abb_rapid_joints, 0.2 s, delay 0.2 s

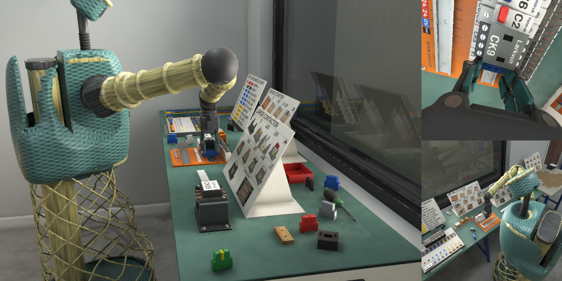R joints 118 56 53 137 91 69 2, 507 -207 58, 0 1 -100, 96 -28 0, 43. Torso joints 621. Base. Camera -171 -1756 565, 39 88 -27, 91 -41 -3
MoveAbsJ [117.6,55.9,52.9,136.6,91.0,69.4,2.1], vmax, fine, tool0;
g_MoveTo 43.2;
Set_torso [620.6];
Set_base [0.0,0.0,0.0];

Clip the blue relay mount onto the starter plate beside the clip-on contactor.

MoveAbsJ [116.1,54.8,51.9,136.1,88.9,68.5,3.1], vmax, fine, tool0;
g_MoveTo 31.8;
